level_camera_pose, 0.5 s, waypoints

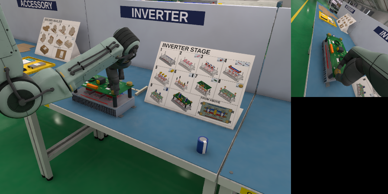R -129 391 812, -2 100 4, -35 -4 93, 6, tips 15 38 148, 21 74 149, 8 53 77, -13 50 68. Base. Camera 517, 0 46 89, 100 0 0
R468598453498600504465496593006t500500500i500500500m500500500r500500500 B500500500

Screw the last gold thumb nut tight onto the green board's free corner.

R468597454498600504466495594000t509538484i507463483m500501499r500502499
